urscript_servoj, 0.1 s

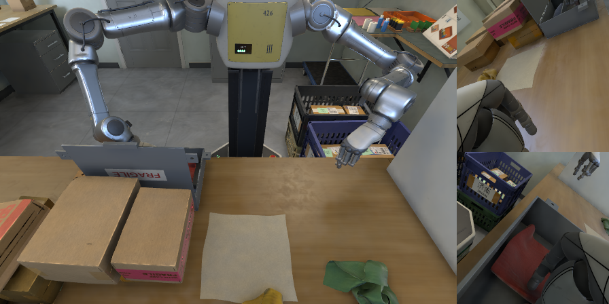R joints 68 75 -114 89 -23 39 66, 523 -348 28, 0 0 -100, 2 100 0, 10, tips 15 32 134, 17 69 136, 6 47 80, -11 44 71. L joints 20 64 -25 124 72 -62 -8, 542 295 113, 0 0 -100, -59 81 0, 18, tips 15 -27 134, 16 -75 136, 7 -47 80, -11 -44 72. Torso joints 698. Base. Camera 1099 -71 682, -72 -3 -69, -3 100 -1
servoj([1.1948, 1.3117, -1.9816, 1.5477, -0.3964, 0.6864, 1.1542]) # right
rq_move(230) # right
set_thumb([0.015, 0.032, 0.134]) # right
set_index([0.017, 0.069, 0.136]) # right
set_middle([0.006, 0.047, 0.080]) # right
set_ring([-0.011, 0.044, 0.071]) # right
servoj([0.3452, 1.1176, -0.4376, 2.1563, 1.2649, -1.0894, -0.1344]) # left
rq_move(211) # left
set_thumb([0.015, -0.027, 0.134]) # left
set_index([0.016, -0.075, 0.136]) # left
set_middle([0.007, -0.047, 0.080]) # left
set_ring([-0.011, -0.044, 0.072]) # left
set_torso([0.698])
set_base([0.000, 0.000, 0.0000])

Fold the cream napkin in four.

servoj([1.1906, 1.3161, -1.9792, 1.5383, -0.3939, 0.6983, 1.1459]) # right
rq_move(215) # right
set_thumb([0.014, 0.027, 0.134]) # right
set_index([0.016, 0.074, 0.136]) # right
set_middle([0.006, 0.047, 0.079]) # right
set_ring([-0.011, 0.044, 0.072]) # right
rq_move(210) # left
set_thumb([0.014, -0.027, 0.134]) # left
set_middle([0.007, -0.047, 0.079]) # left
set_ring([-0.011, -0.043, 0.072]) # left
set_base([0.000, 0.000, 0.0004])
